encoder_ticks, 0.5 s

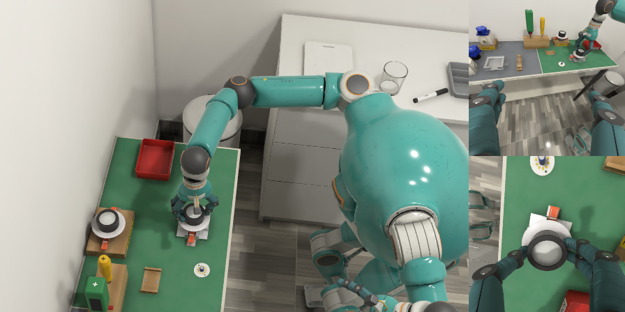R joints 109 37 -63 80 84 -98 63, 561 -22 849, 0 1 -100, 100 4 0, 51, tips 0 -35 145, 12 33 146, -12 34 147. L joints 12 55 87 139 -66 103 -82, 295 384 1034, 71 -40 -58, -46 -89 5, 126, tips 0 75 145, 12 -74 147, -12 -74 147. Torso joints 365. Base. Camera 673 905 2305, -14 -60 -79, -99 14 6
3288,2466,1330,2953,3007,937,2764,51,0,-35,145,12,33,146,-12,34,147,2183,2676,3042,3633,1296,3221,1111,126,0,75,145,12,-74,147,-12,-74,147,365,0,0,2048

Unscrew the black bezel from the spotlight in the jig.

3302,2474,1307,2951,3025,952,1991,36,0,-25,143,12,26,145,-12,26,146,2183,2677,3042,3633,1296,3220,1112,126,0,75,145,12,-74,147,-12,-74,147,365,0,0,2048
